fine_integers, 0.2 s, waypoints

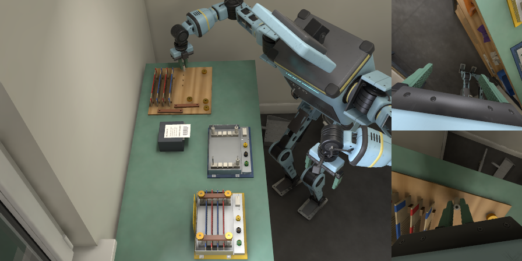R 299 -658 40, 0 0 -100, -98 22 0, 17. L 429 316 201, -1 0 -100, 0 -100 0, 110. Base. Camera 1243 714 1445, -38 -53 -76, -76 64 -7
29921,-65758,4002,-19606,24496,27,1675,42922,31648,20132,31366,18,-102,11000,0,0,0

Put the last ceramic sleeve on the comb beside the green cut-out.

29931,-65754,4002,-19602,24496,21,0,42945,31665,20153,31365,18,-102,11000,1,6,-1
